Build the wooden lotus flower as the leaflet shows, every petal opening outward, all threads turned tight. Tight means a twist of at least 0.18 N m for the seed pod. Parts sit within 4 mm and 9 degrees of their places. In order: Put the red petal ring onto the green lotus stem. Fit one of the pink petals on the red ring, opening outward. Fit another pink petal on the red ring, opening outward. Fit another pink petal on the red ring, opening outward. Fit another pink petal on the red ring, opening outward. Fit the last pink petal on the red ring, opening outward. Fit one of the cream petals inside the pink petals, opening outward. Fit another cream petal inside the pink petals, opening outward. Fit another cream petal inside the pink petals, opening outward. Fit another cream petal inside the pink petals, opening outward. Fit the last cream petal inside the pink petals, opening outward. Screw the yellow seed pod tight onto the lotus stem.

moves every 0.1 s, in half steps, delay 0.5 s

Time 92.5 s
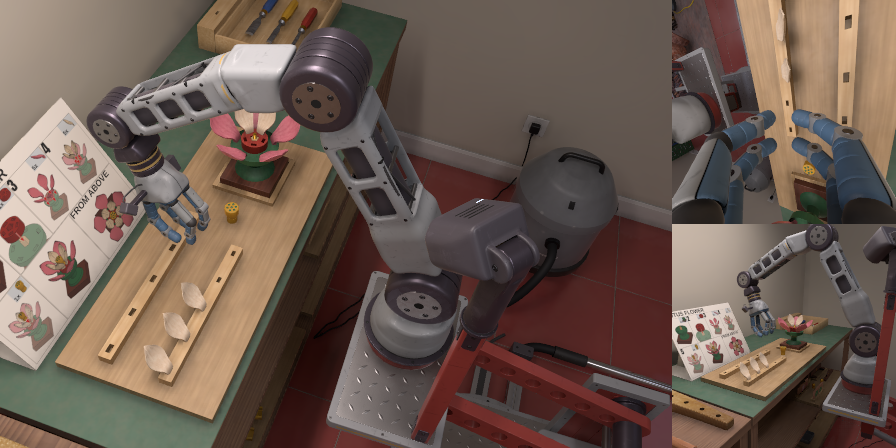C551 R453745431540590483417543535017t518484647i518517646m482517647r482483647e509641423

R497534496
hold
hold
R500500500
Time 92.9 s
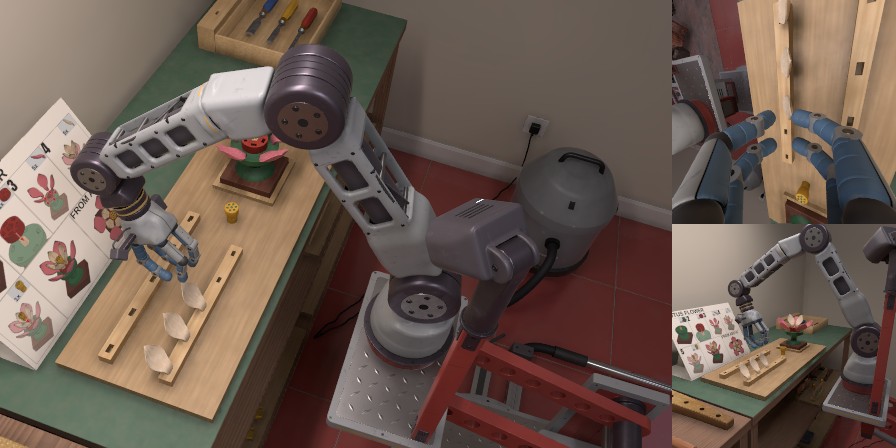C551 R451754420541590486415543530017t518484647i518517646m482517647r482483647e503644419

hold
hold
hold
hold
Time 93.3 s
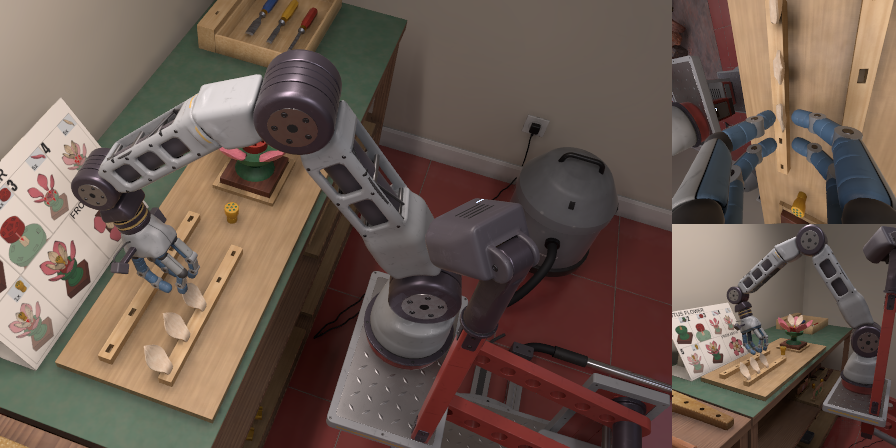C551 R450758419541590486415544530017t518484647i518517646m482517647r482483647e501646419

hold
R506512497
R513524495
R517534493498500500500
R517534495t500502500i500499500m500498500r500502500
R515532495t500505500i500496500m500495500r500506500
R513526495t500505500m500495500
R507516497t500505500i500496500m500495500r500506500
Rt500505500i500496500m500495500r500506500
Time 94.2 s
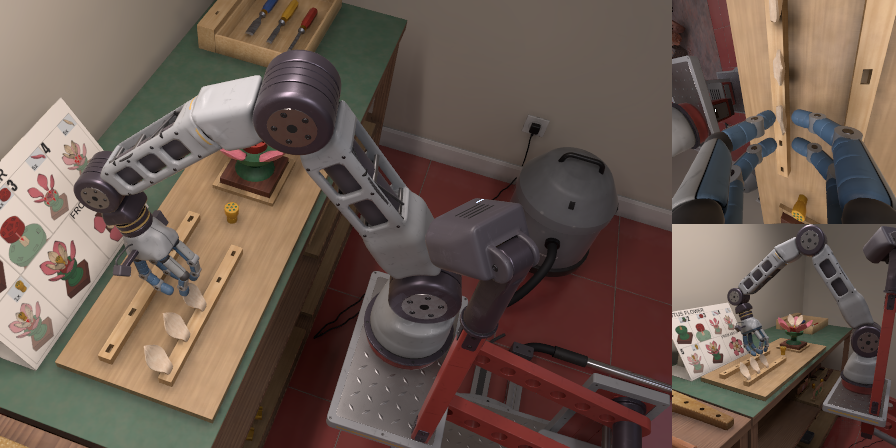C551 R452761419541590486415544530017t518484647i518517646m482517647r482483647e501646419

Rt500505500i500496500m500495500r500506500
Rt500501500i500496501m500495500r500503500
Ri500496500m500499499r500501499
Rt500499499i500495500
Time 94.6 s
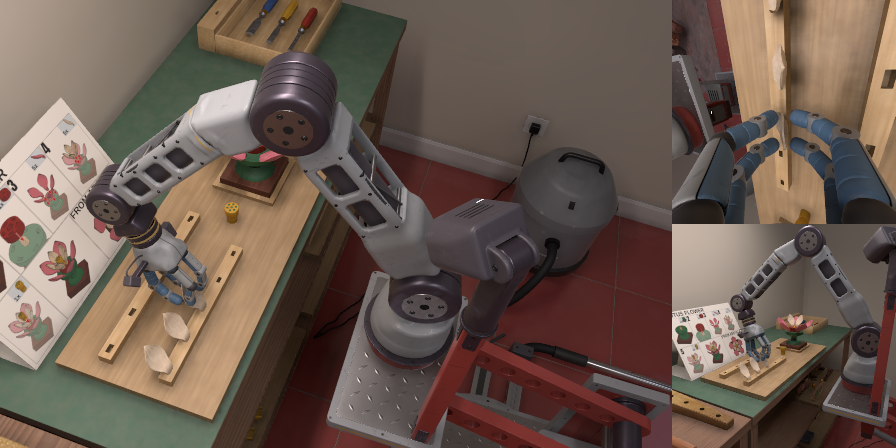C551 R455767418541590485415544529009t518488647i518514646m482513647r482488647e499647419

Rt500505498i500496498m500494498r500507497
R500494500t500510496i500490495m500487495r500515494
R498482500t500512495i500488493m500484493r500518492
R498468502i500487493
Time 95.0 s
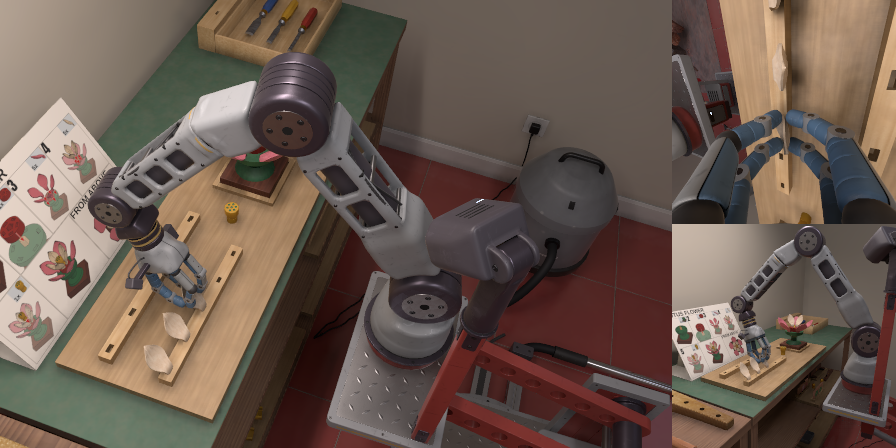C551 R455767418541590485415544529002t518491647i518509647m482509647r482491648e499647419

R499458504500504500500
R506456521500520500500i500487494r500515493
R517460546500544500500
R527466568500566500500
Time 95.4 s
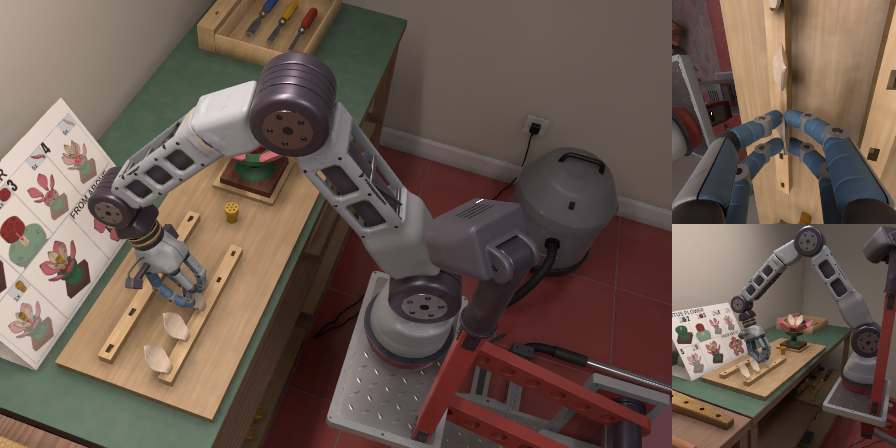C551 R455766418541590485415544529000t518492646i518507646m482508647r482493647e500646419

R533466579500580502500
R537466585500584502500
R537466587500586500500t500511495i500485493m500483492r500517492
R535468585500586500500t500512495i500484492m500481491r500519491
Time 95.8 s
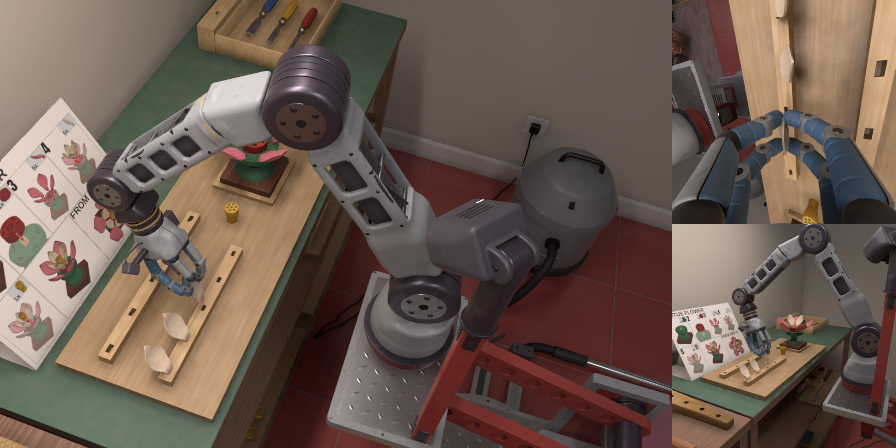C551 R456758422538590480420543541000t518493646i518507646m482508647r482493647e506643421

R536468583500584500500t500513493i500482490m500479489r500521489
R538466582502584500500t500513494
R536466583502584500500
R536466583502586502500i500482491
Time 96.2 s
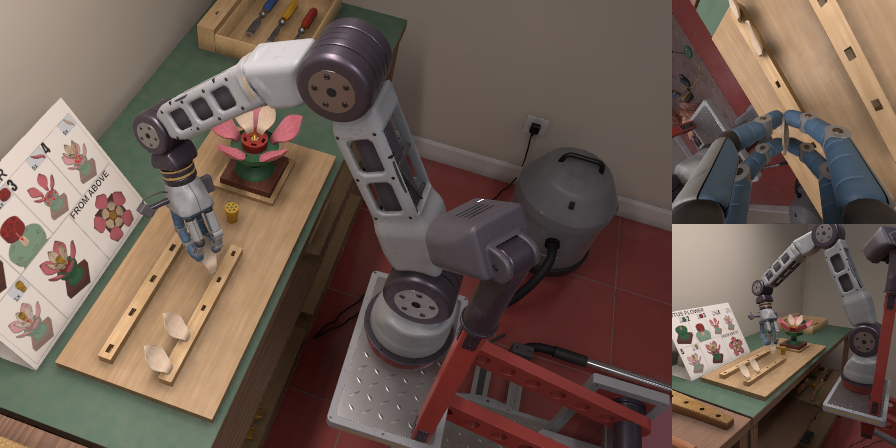C551 R462751438521590462455543578000t518493646i518507646m482508647r482493647e519637430

R536468583502586502500
R538466580502586500500
R535466579502584500500
R533466579502584500500
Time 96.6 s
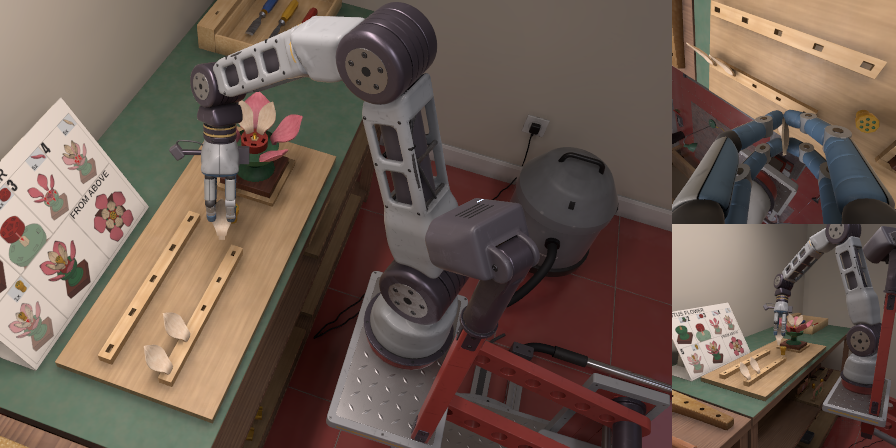C551 R469744455496590458506543590000t518493646i518507646m482507646r482493647e533633433

R533468579502586500500
R533468579502586500500
R533466579502586500500
R533470579502584498500
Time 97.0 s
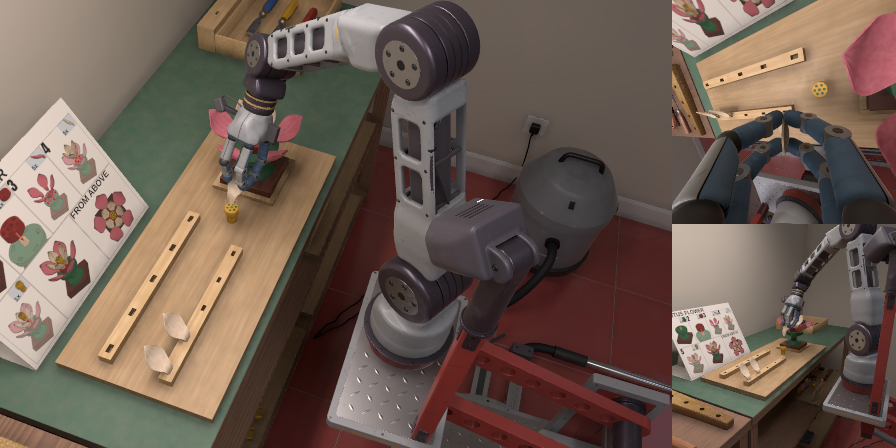C551 R476737471473591468556542571000t518493646i518507646m482507646r482493647e545630430

R531478578502584498500
R528496570502574500500
R521520555502560500500
R515538536500540500500
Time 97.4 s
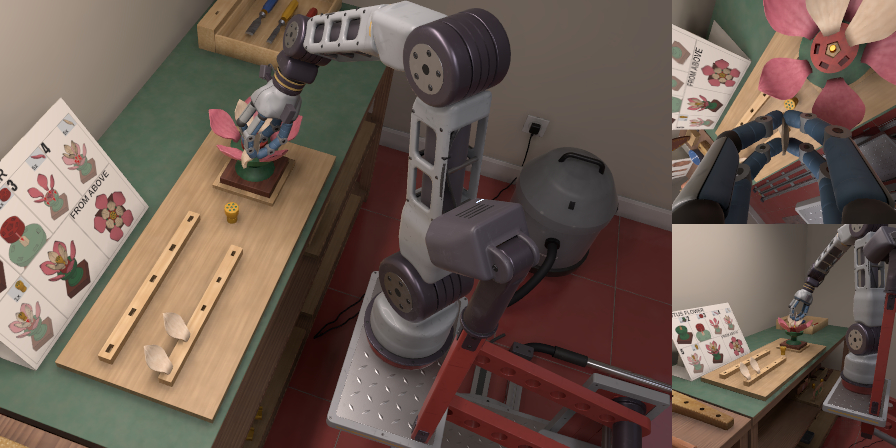C551 R482731488460591490587542527000t518493646i518507646m482507646r482493647e553628424

R508544519500522498500
R503534507
hold
R500504500502500500500
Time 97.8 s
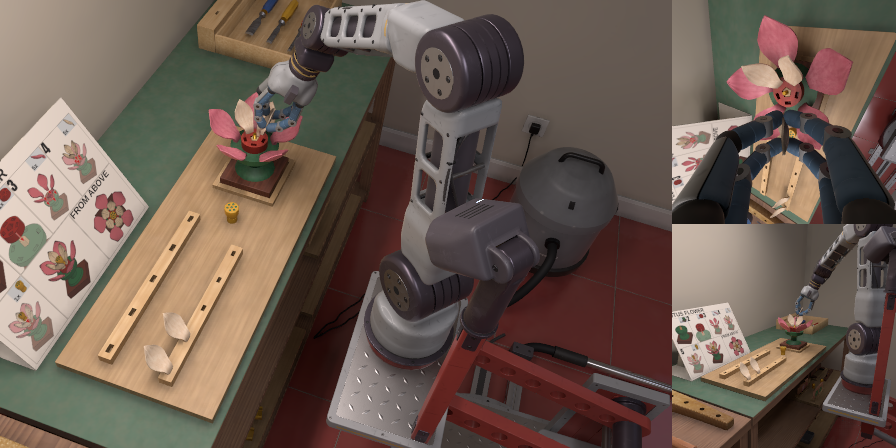C551 R488729503460591511589541481000t518493646i518507646m482507646r482493647e554628423

hold
hold
hold
hold
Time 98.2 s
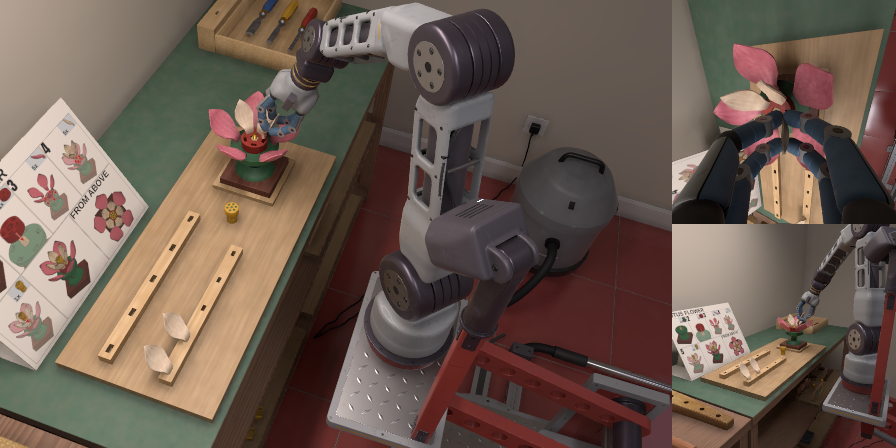C551 R489736506462591514587540472000t518493646i518507646m482507646r482493647e553628426

hold
R500502500498500502500
R500506500497502505500
R502512502497502505500
R502512502499500504500
R500512500498500502500
R498512500
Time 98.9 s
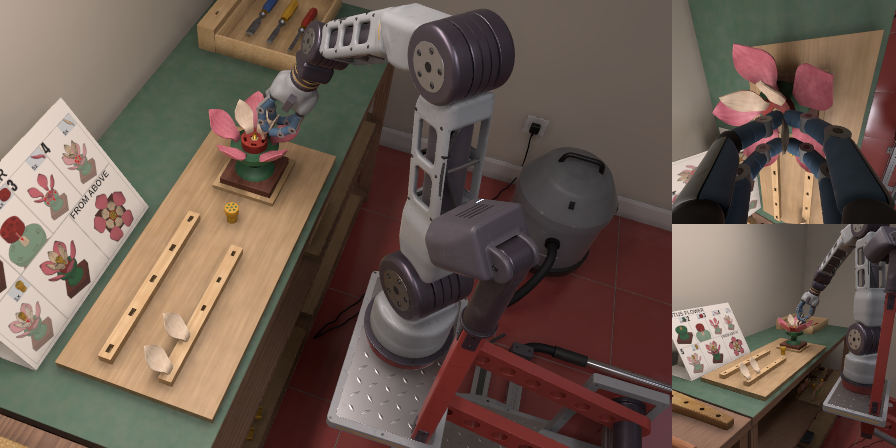C551 R489736505462591515587540472000t518493646i518507646m482507646r482493647e553628426

R498512500
R500512500
R500510500
R500512500
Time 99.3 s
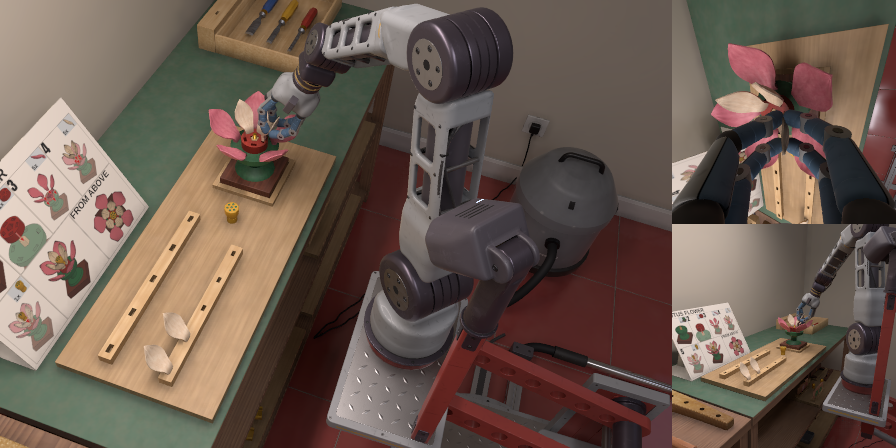C551 R489738506460590514586543471000t518493646i518507646m482507646r482493647e552629427

R500508500
R500506500
hold
hold
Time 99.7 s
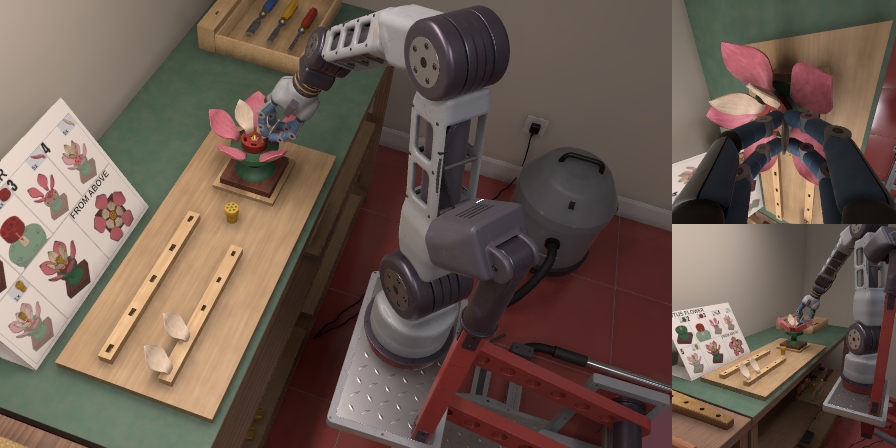C551 R489741506460590513586543470000t518493646i518507646m482507646r482493647e551629429

Rt500510495i500486494m500484493r500516492
Rt500503499i500495498m500495498r500506498
Rt500499500i500501500m500501500r500499500
hold
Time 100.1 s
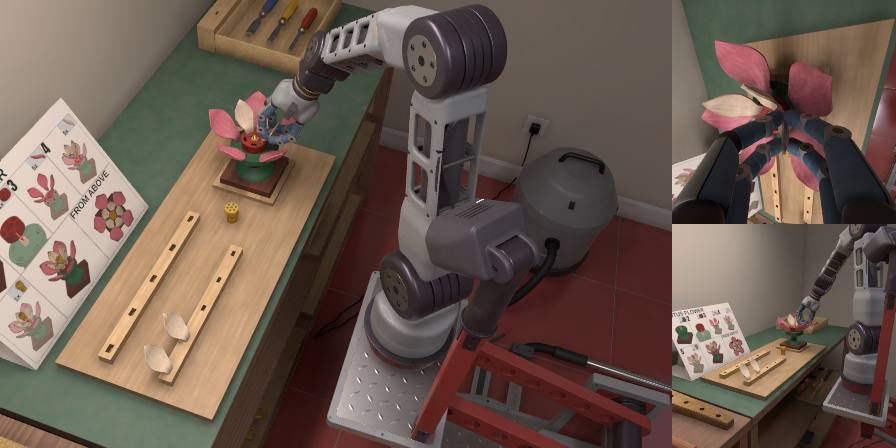C551 R489742506460590513585543470000t518493646i518507646m482507646r482493647e551629430

Rt500499500r500499500
Ri500501500m500500499
Rt500497500i500503500m500503500r500497500
Rt500493500i500507500m500507500r500492500
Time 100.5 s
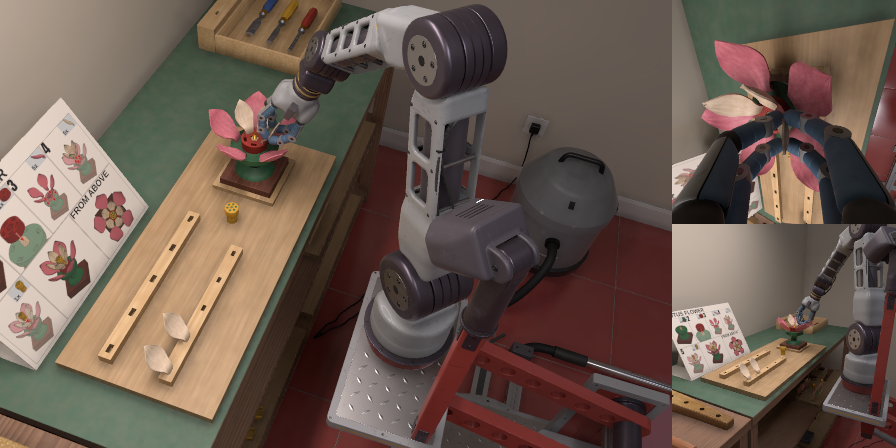C551 R489742506460590513585543470000t518492647i518508646m482508647r482493647e551629429

Rt500492500i500508500m500508500r500491499
Rt500495500i500505500m500505500r500494499
Rr500498500
hold
R502496500
R507482497
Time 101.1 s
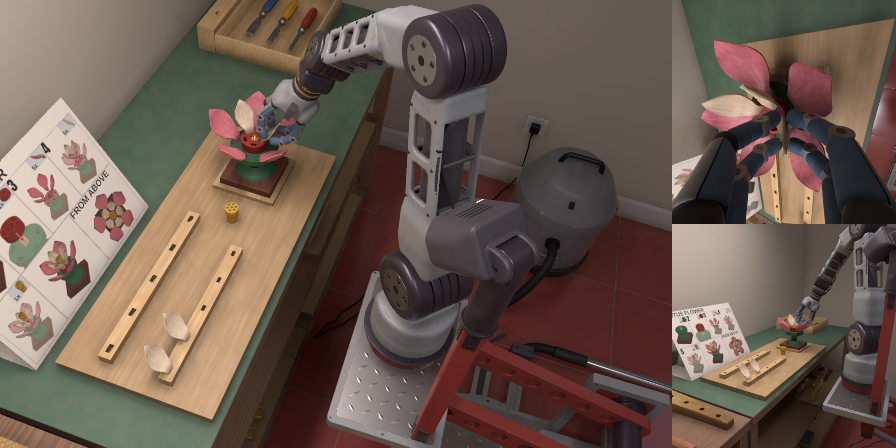C551 R489742506460590513586543470010t518487647i518513646m482513647r482487647e551629430

R515464495
R519444494
R519430490500496500500
R501430471500476500500
R480444447500454500500
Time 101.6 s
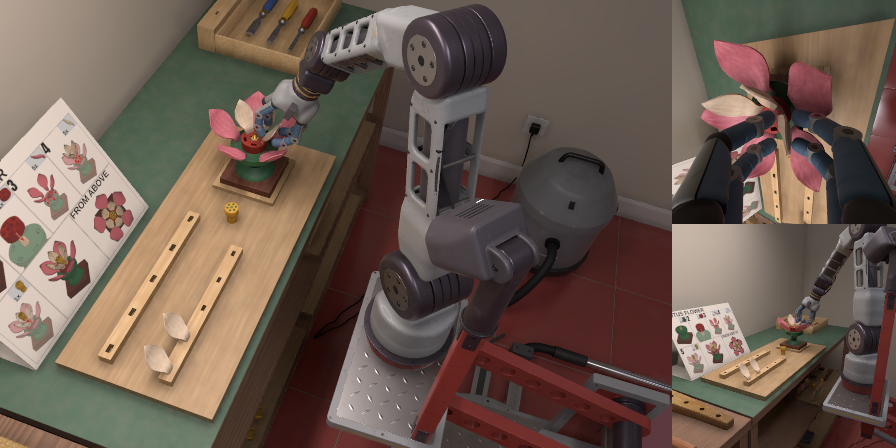C551 R489742506460591513586543470017t518483647i518516646m482517646r482483647e552629429

R463474426500432500500
R459500414500420500500
R454520409498416500500
R454524407498414500500
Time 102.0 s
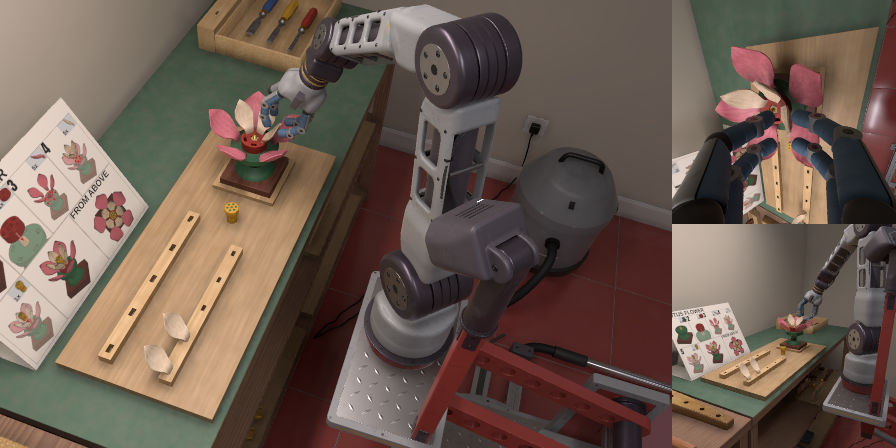C551 R493730504459590513586543472017t518483647i518516646m482517646r482483647e556627420

R452524407498414500500
R452524407498412500500
R452526407498412500500
R451526405498414502500
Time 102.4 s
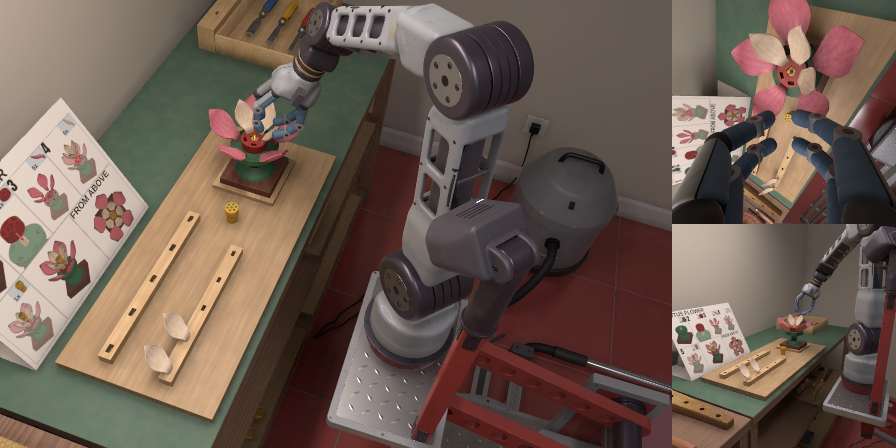C551 R486726488458591493589543515017t518483647i518516646m482517646r482483647e556627419

R449524406498414502500
R451524405500414500500
R451526405500414500500
R451524405498416500500
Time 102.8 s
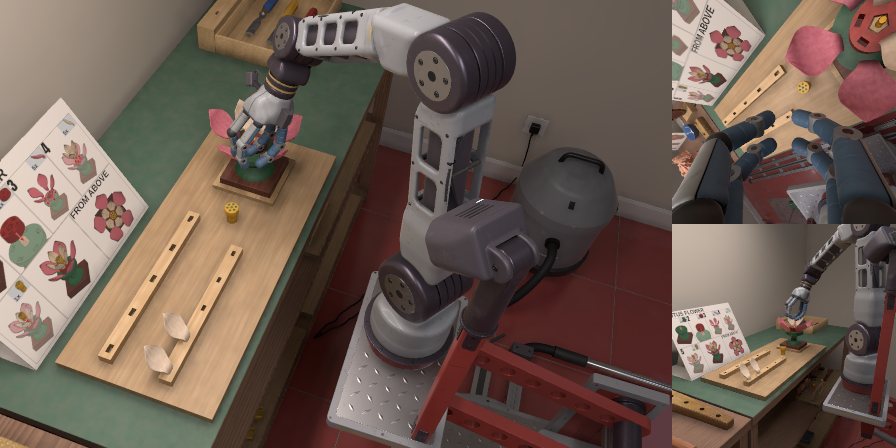C551 R476730469469591470566543562017t518483647i518516646m482517646r482483647e549628424

R449524406498416500500
R451524403498414500500
R451522402498414500500
R451522403500416500500
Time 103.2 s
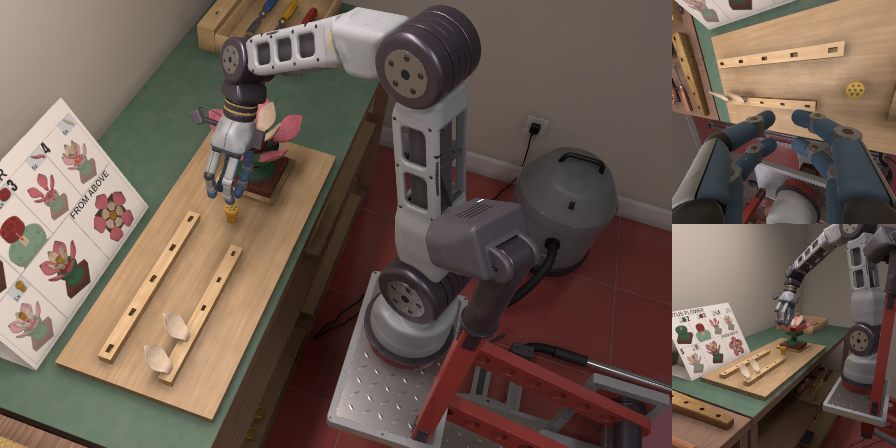C551 R467735450491591459519542589017t518483647i518517646m482517646r482483647e538631427

R451526405500418500500
R456528409498422500500
R462532420498432500500
R470536437500446500500
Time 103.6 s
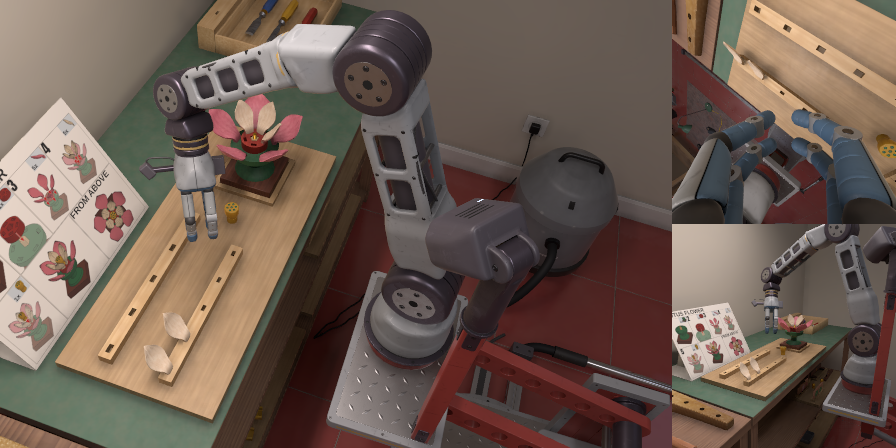C551 R458740430517590460465543583017t518483647i518517646m482517646r482483647e522635425

R477542455500462500500
R484546468500474500500
R492544481498484500500
R496538491
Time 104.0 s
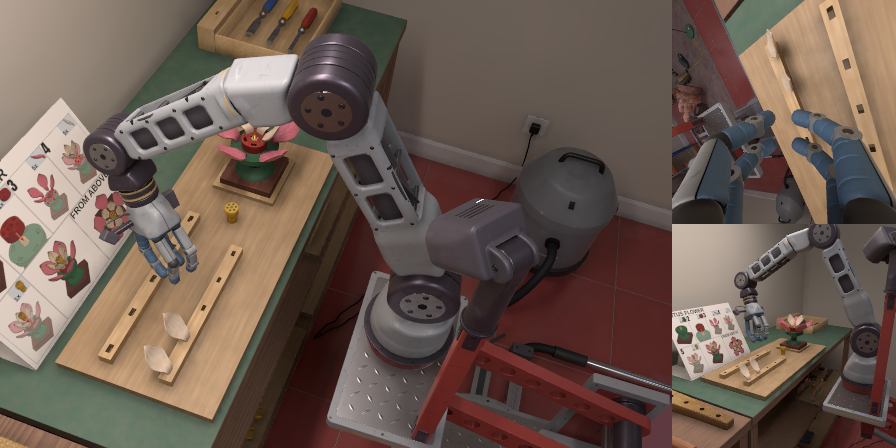C551 R449745412536590475426543552017t518483647i518517646m482517646r482483647e507642416

R500524498
R500510500500500502500
hold
hold
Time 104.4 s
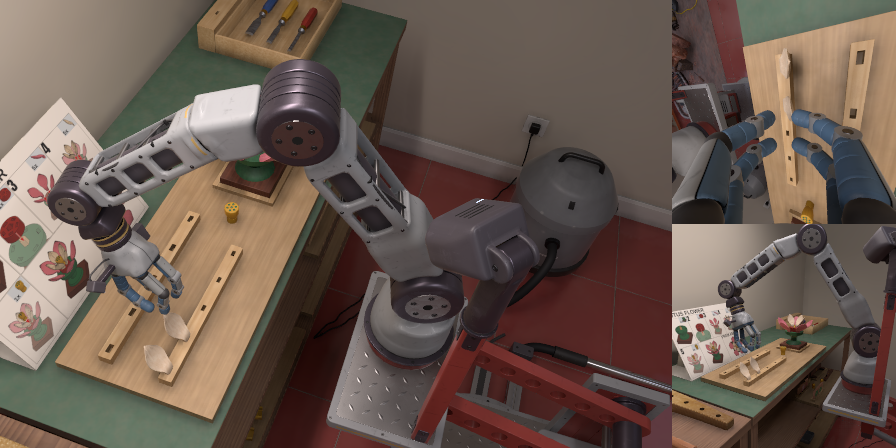C551 R445754403541590485416544531017t518483647i518517646m482517646r482483647e499647412

hold
hold
hold
R506510497
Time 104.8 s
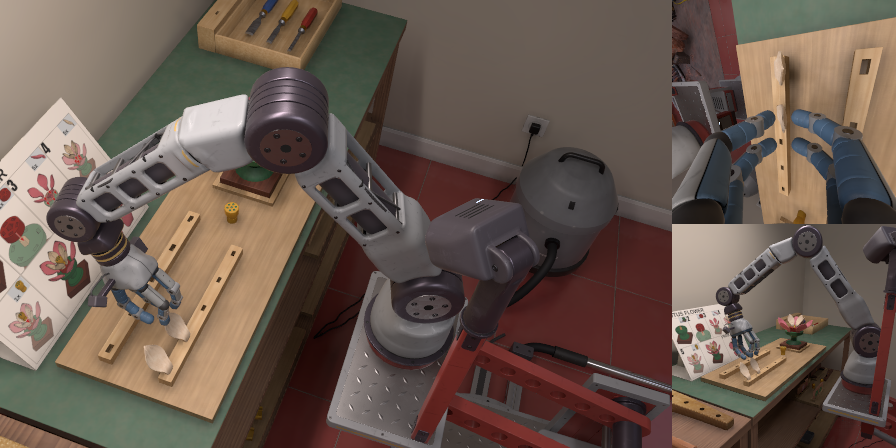C551 R445758403541590486415543529017t518483647i518517646m482517646r482483647e498647411

R511524496
R515534495
R515534495t500502500i500499500m500499500r500503500
R515532495t500505500i500496500m500495500r500506500
R513526495
R507516497t500505500i500496500m500495500r500506499
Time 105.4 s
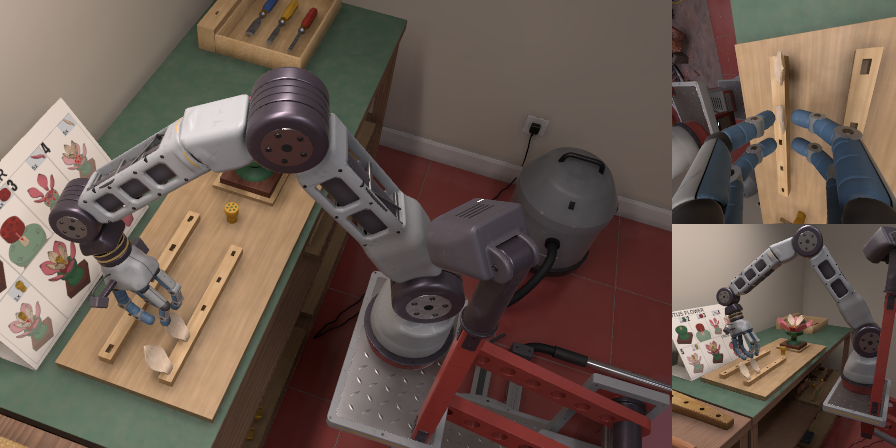C551 R446760402541590486415543529017t518483647i518517646m482517646r482483647e498648411

Rt500505500i500496500m500495500r500506499
R500502500t500505500i500496500m500495500r500506500
Rt500501500i500496500m500495500r500500501
Rt500499500i500496500m500495500r500499500
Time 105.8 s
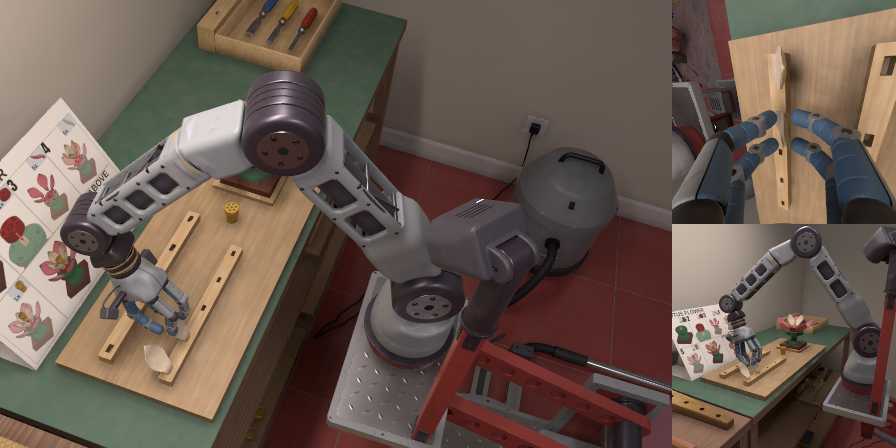C551 R449767401541590486415543529010t518487647i518514646m482513647r482488647e497649411

Ri500496500m500500499
Ri500495500
R500494500t500507497i500494497m500492496r500511496
R500482500t500512495i500488494m500484494r500517493
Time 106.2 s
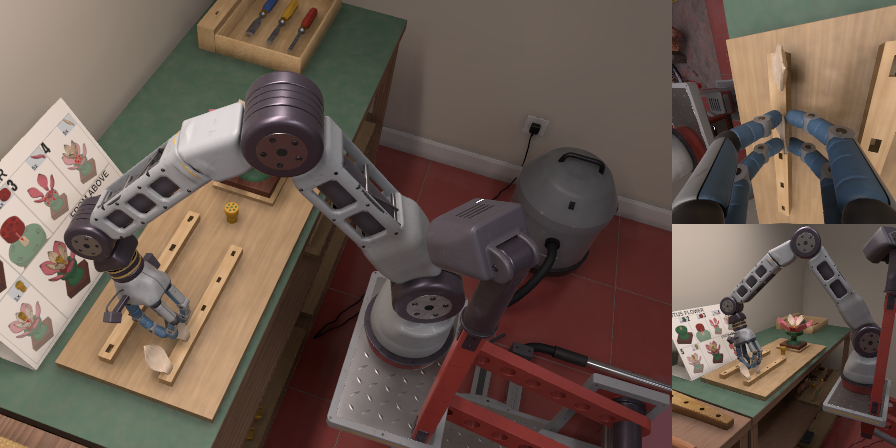C551 R449767401541590486415543529002t518491647i518510646m482509647r482491647e496649411

R500470502m500485494
R498462502i500488494m500485494
R502456522500496500500m500485493
R509452555500490498500
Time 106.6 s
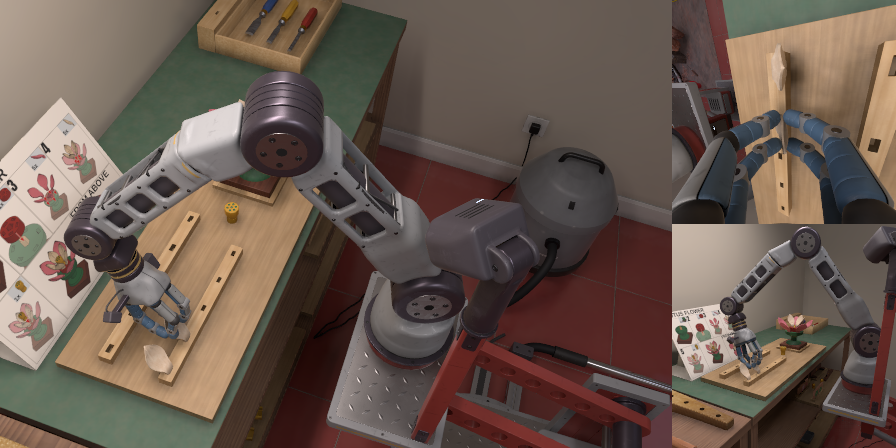C551 R449767401541590486415543529001t518490647i518506647m482508646r482490647e497649411

R515452589500484498500
R519452608502480500500
R523452618502480500500t500510495i500486493m500484492r500517492
R523452622502478500500t500512495i500484492m500482491r500518491
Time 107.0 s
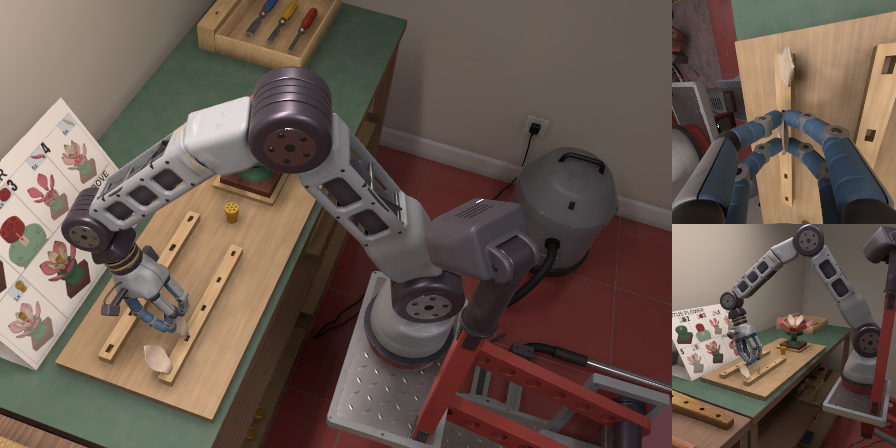C551 R449760402541590486414543529000t518492646i518506646m482507646r482492647e500646411

R523452622500478500500t500513493i500482490m500480489r500520489
R523452620502478500500t500513494r500520490
R523452620502478500500
R523452620502478500500
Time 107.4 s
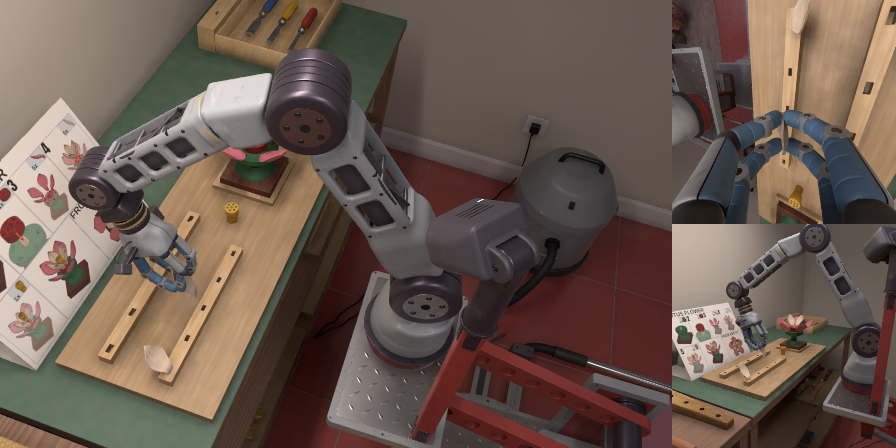C551 R453750423542590491412543518000t518492646i518506646m482507646r482492647e506642418

R523450622502478500500
R521452622502478500500
R521452620502478500500
R523452620502478500500
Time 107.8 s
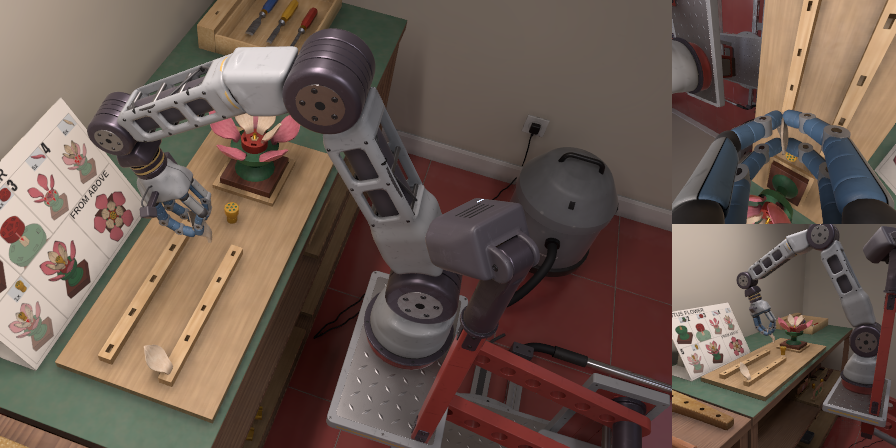C551 R458741447543590497410543505000t518492646i518506646m482506646r482492647e512640425

R523456620502478498500
R523460620502478500500
R518478606502480500500
R517504586502484500500
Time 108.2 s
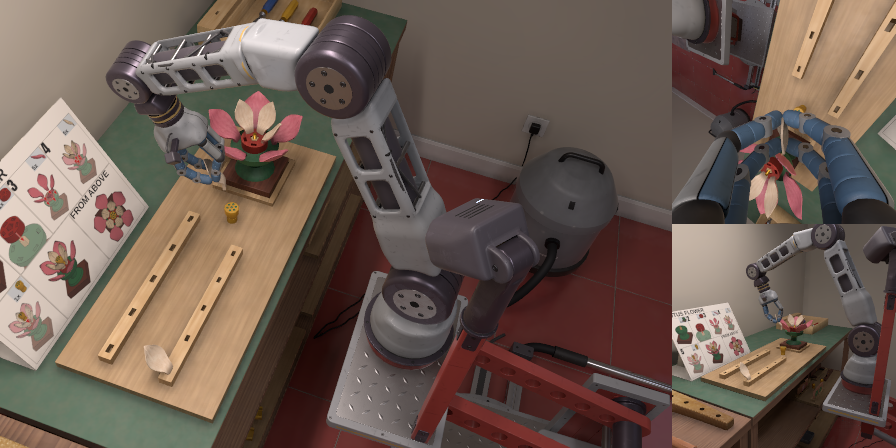C551 R462730472542591504410542491000t518492646i518506646m482506646r482492647e516639432

R510534561502488500500
R507554537
R503558518502496500500t501511495i500485492m500482491r500518492
R500552508t501508496i500488494m500485493r500514494
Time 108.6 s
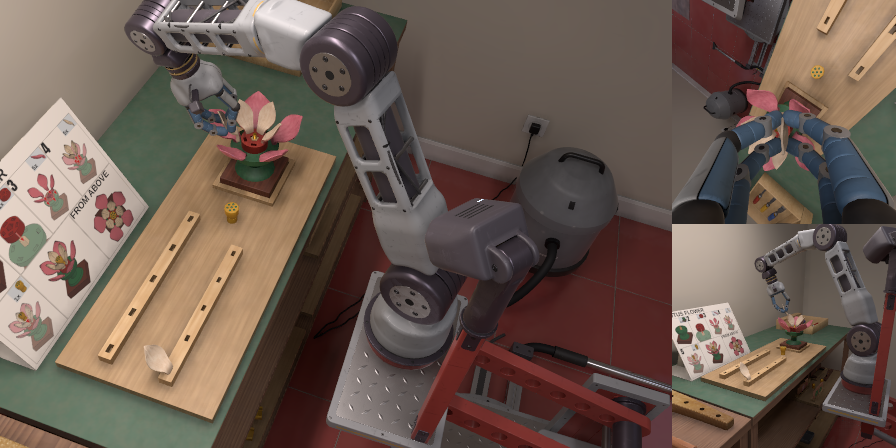C551 R467723496541591510412542479000t518492646i518506646m482506646r482492647e518640439

R500534502
R500516500
Rt500509496i500488494
hold
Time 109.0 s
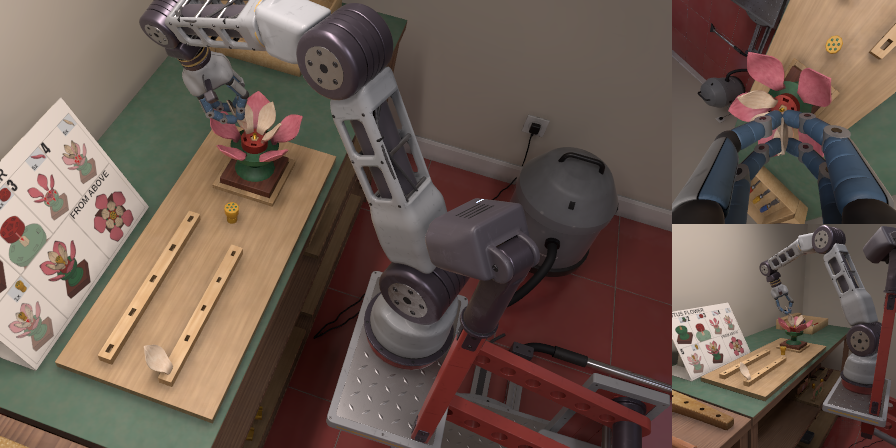C551 R469732505541590513413543474000t518492646i518506646m482506646r482492647e516643444

hold
hold
hold
hold
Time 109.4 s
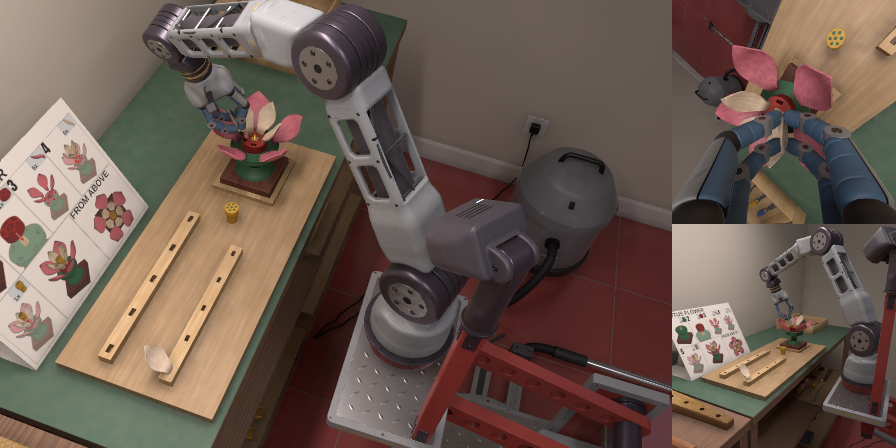C551 R469736505541590513414543474000t518492646i518506646m482506646r482492647e515644445

R498502500
R498506502
R498510502500500502500
R500512502
R500512500
R500512500
R500512500
R500512500
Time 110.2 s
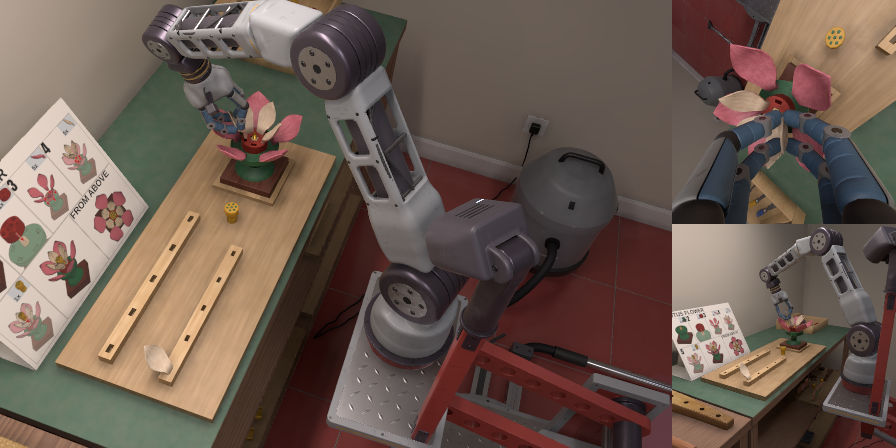C551 R468737505540591513413543474000t518492646i518506646m482506646r482492647e514644445

R500512500
R500512500
R500510500
hold
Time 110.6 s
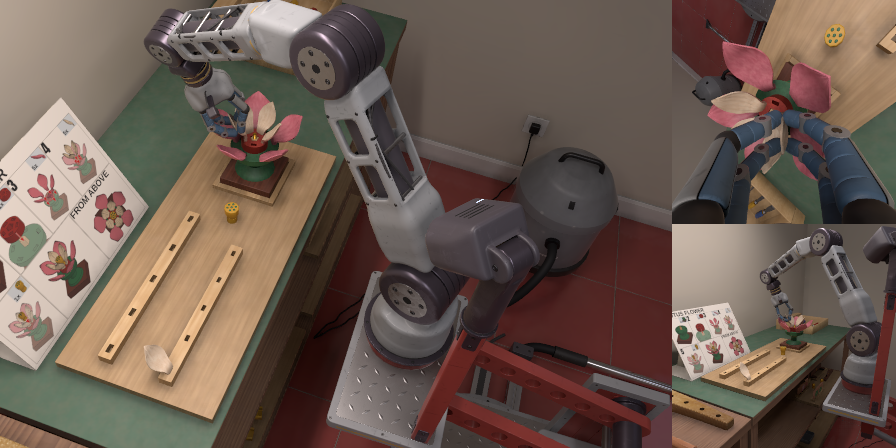C551 R468740505540591513413542474000t518492646i518506646m482506646r482492647e514644446

hold
Rt500506497i500491496m500488494r500511495
Rt500502499i500497498m500496498r500504498
Rt500499500i500501500m500501500r500499500
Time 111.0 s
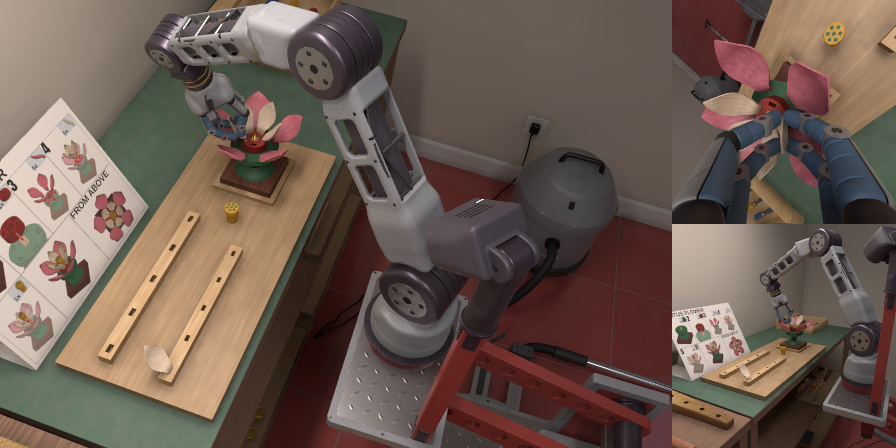C551 R468742505540591513413542474000t518492646i518506646m482506646r482492647e513645446

hold
Rt500499500i500501500m500501500r500499500
Rt500499500
Rt500497500i500503500m500503500r500497500
Rt500493500i500507500m500508500r500493500
Rt500494500i500507500m500508500
Rt500497500r500496499
hold
Ri500502501
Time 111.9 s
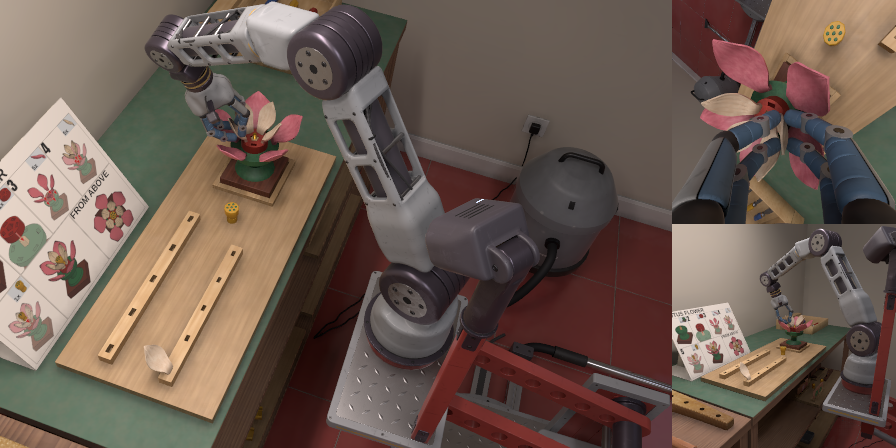C551 R468742505540591513413542474003t518489647i518508646m482509646r482489647e513645446

R498496500
R491482498
R485464495
R480444490
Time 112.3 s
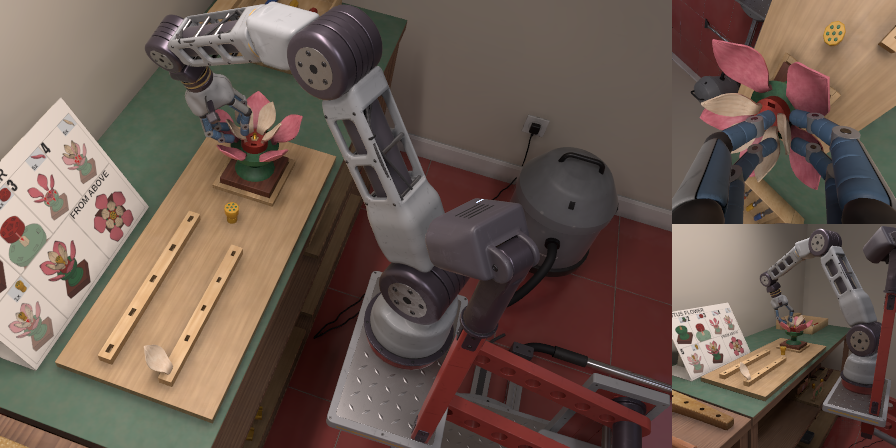C551 R468742505540591513413542474016t518484647i518515646m482516646r482484646e513645446

R480436479500502500500
R477456441500508500500
R473486399498516500500
R472508373498520498500
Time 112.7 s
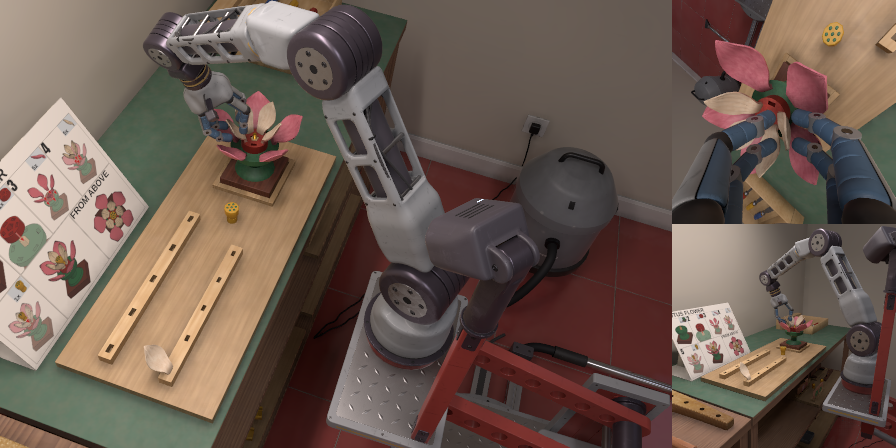C551 R467739505540591513413542474017t518484647i518517647m482517646r482483646e513645445

R473518369500520498500
R473522367500520498500
R473522367498522500500
R473522367498522500500
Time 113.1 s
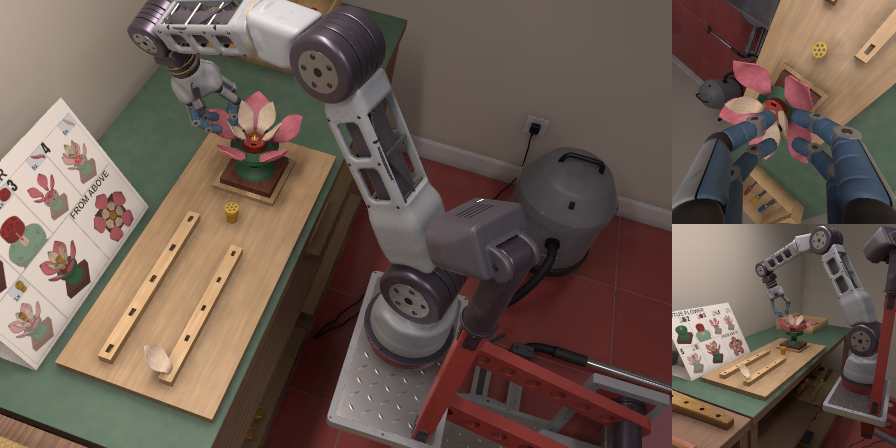C551 R462730494540591511412542478017t518484647i518517647m482517646r482483646e514642440

R471522367498522500500
R471522367498522500500
R473522369498522500500
R473522367498520500500
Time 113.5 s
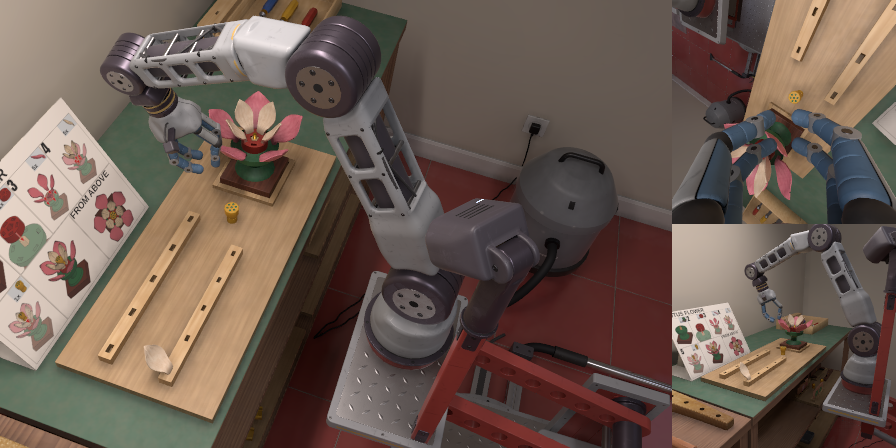C551 R457734467542590506410543491017t518484647i518517647m482517646r482483646e512641431

R473522367498520498500
R471520367496522501500
R471522369496522501500
R471522369498522500500
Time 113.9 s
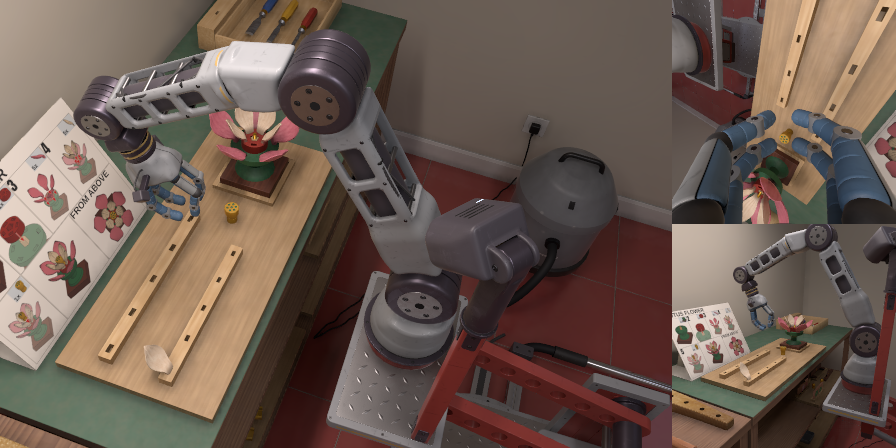C551 R451738440543590500410543504017t518484647i518517647m482517646r482483646e509641422

R472526375498520500500
R476530395498518500500
R483536420498514500500
R488540445498510500500
